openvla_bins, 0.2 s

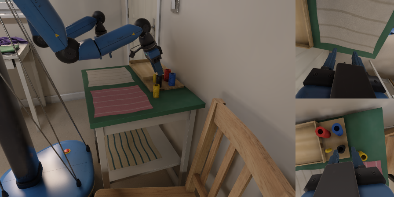R 53 -135 968, 34 76 55, 33 45 -83, 41. L -263 -263 1223, 7 86 50, -95 21 -23, 50. Base. Camera 1251, 1 -88 -48

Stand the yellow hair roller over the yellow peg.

121 138 98 128 128 128 123 128 128 128 128 128 128 136 128 128 128
